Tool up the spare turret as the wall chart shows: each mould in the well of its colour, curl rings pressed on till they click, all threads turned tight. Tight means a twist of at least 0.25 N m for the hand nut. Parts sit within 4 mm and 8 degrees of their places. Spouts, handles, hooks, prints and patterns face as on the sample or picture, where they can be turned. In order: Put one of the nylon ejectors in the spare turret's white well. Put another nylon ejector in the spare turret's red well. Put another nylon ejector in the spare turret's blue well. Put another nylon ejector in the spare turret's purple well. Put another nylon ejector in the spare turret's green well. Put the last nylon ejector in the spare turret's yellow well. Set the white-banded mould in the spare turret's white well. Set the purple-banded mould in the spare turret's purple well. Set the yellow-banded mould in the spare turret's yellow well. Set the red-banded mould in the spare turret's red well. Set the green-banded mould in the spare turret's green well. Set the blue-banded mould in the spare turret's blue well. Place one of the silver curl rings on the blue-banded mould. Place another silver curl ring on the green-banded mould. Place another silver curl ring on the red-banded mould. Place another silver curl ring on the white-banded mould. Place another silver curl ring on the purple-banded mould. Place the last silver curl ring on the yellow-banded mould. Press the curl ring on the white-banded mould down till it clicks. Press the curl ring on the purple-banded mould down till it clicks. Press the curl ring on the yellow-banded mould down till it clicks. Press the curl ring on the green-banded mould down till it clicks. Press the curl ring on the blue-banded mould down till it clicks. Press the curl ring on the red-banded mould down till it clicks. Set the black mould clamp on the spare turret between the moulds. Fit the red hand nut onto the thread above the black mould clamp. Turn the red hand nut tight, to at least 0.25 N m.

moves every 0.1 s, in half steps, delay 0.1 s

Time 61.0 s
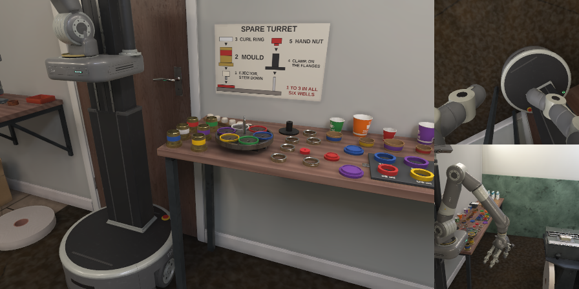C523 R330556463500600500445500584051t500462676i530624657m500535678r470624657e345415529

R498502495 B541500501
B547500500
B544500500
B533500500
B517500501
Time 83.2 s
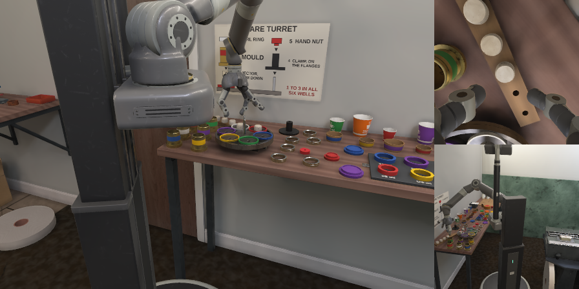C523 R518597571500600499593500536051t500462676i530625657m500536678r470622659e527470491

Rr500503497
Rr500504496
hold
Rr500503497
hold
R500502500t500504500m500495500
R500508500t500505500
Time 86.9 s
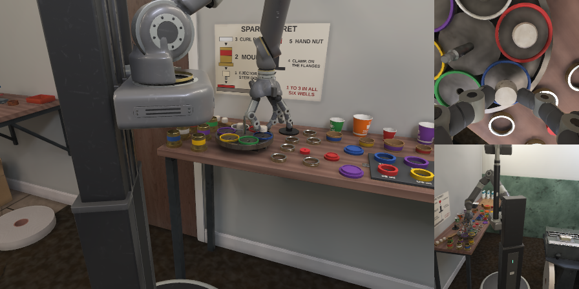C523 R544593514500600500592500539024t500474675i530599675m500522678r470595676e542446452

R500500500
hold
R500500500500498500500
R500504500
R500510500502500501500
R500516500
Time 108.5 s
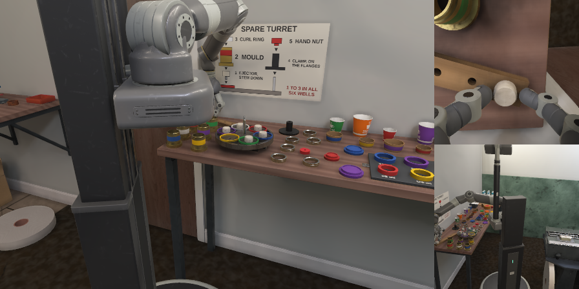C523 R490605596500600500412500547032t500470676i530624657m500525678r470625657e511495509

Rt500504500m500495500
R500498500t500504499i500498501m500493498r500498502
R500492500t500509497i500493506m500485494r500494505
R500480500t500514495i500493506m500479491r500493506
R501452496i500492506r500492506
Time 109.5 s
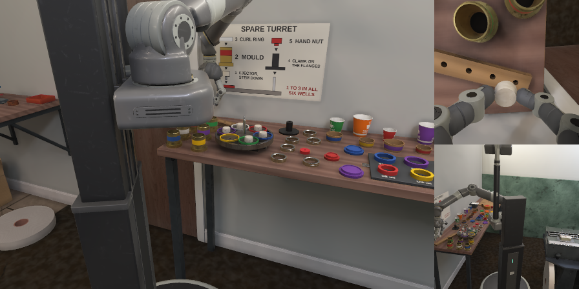C523 R493586587501600501413500550024t500474675i530608669m500521677r470609669e518479501

R530496379497512501500i500492505r500492505
R530500375497512501500i500491504r500492504e557444425
R530500375497512501500e551450423
R530500375497514501500i500495502r500495502e541450421
R532502375497514501500e532452422
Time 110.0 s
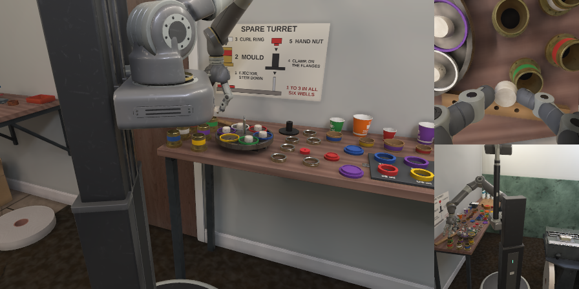C523 R501585554500600501420500560024t500474675i530596675m500521677r470598675e534461481

R531502377497512501500e528454421
R531502377497512501500e522456421
R528506378498512499500e516460425
R526520392498510499500
R521534412497510501500
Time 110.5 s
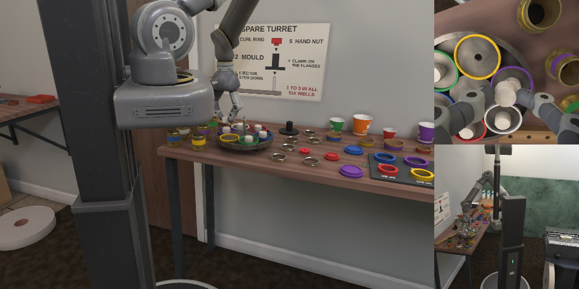C523 R509586520500600501427500569024t500474675i530594676m500521677r470596676e540448459

R513534445
R507524473
R501512490
hold
hold
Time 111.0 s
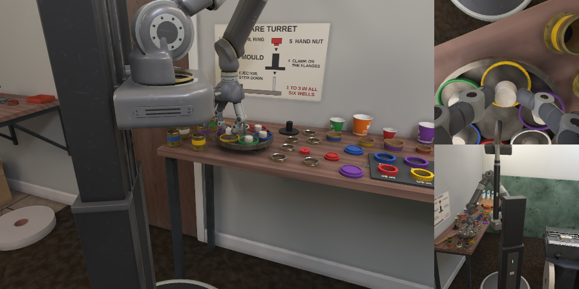C523 R512593509500600500430500571024t500474675i530594676m500521677r470596676e543448454

R499504502501502498500
R499510502
R500516500499500497500
R502520501
R500518500
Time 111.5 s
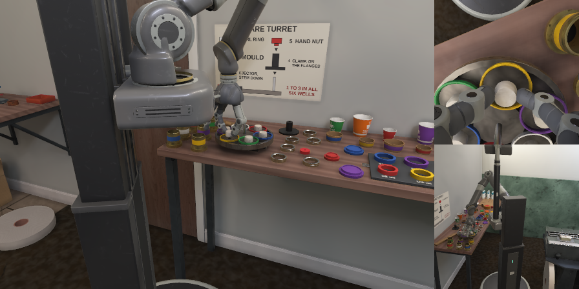C523 R512596510501600500430501572024t500474675i530594676m500521677r470596676e542449456

R500514500
R500508500
hold
hold
Rt500507498m500489497
R500500500t500499500m500499500
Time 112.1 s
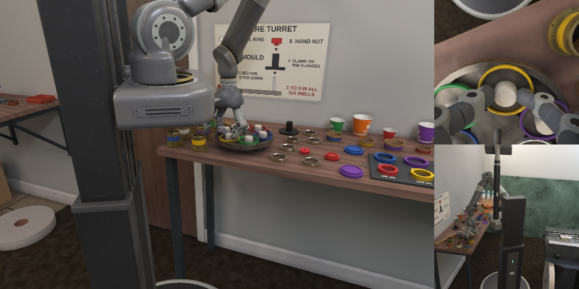C523 R512598510502600500430501572025t500474675i530594676m500522678r470596675e543451458

R500498500t500498500m500501500
R500498500t500497500m500502500
R500498500t500497500m500503500
hold
hold
Rt500498500
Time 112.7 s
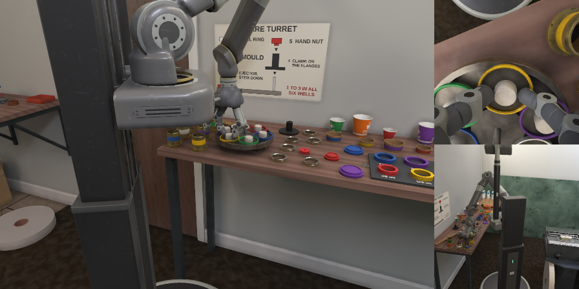C523 R512598510502600500430501572031t500471675i530594676m500525678r470596676e543450458

R500498500t500495500i500504498m500504499r500504498
R492486504t500484500i500515492m500513500r500515492
R481474510t500475500i500517491m500519500r500520488
R453466530t500484500i500516490r500519488
R425466550502502501500t500494500i500514490r500513490
R404478566i500512491r500509493e468510561
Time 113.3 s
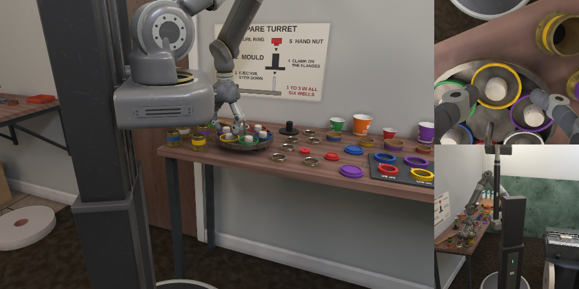C523 R506593513501600500430501572067t500452676i530611667m500542678r470615665e540448459

R392492572499502502500
R387500574499504502500t500501500i500505496r500503497
R389500573r500501499
R398500566501502503500
R415502555i500501499
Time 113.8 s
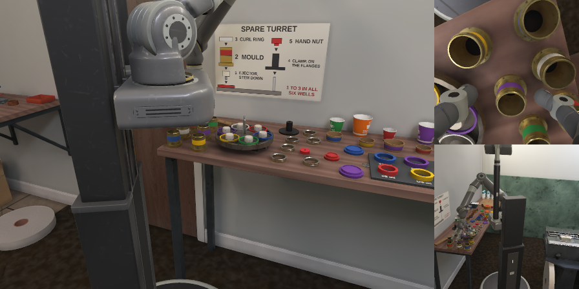C523 R477590532501600500433501574070t500452676i530624658m500545678r470624658e527453480

R447510536e473528539
R472516518e489524524
R492510506
hold
R500500500
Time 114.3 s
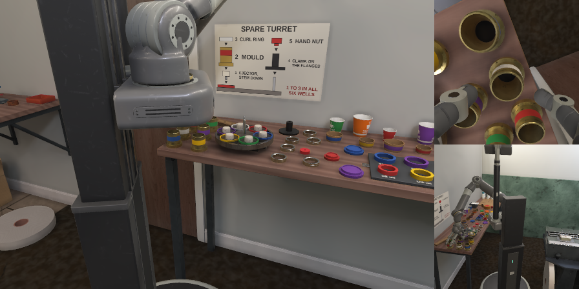C523 R464592541500600500433500574070t500452676i530624657m500545678r470624657e520460491

hold
R500502500t500504500m500496500
R503510499t500505500m500495500
R502522501t500505500
R500532500t500505500m500495500
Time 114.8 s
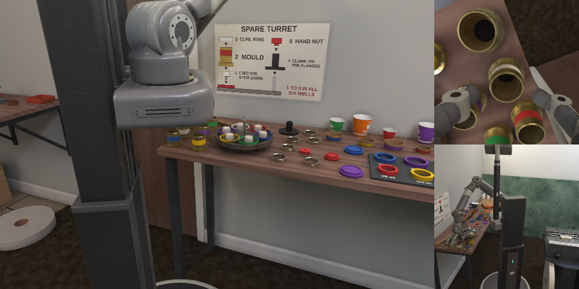C523 R464594541500600500433500574064t500455676i530625657m500542678r470624657e520460491

R498536499t500505500m500495500
R500530500t500505500m500495500
R500520500t500505500m500495500
R500510500t500505500m500495500
Rt500505500m500495500
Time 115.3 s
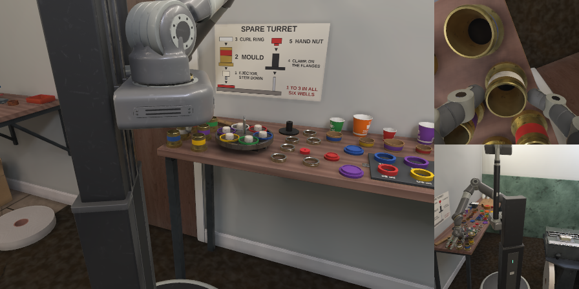C523 R464602541500600500433500574050t500461676i530625657m500535678r470624657e519465494

Rt500505500m500500501
Rt500509498i500497503m500485496r500497502
R500498500t500519494i500493506m500469489r500493506
R500492500t500528490i500493506m500457481r500492506
R502478501i500492506r500492506
R502450501t500529490i500492506m500457481r500492506
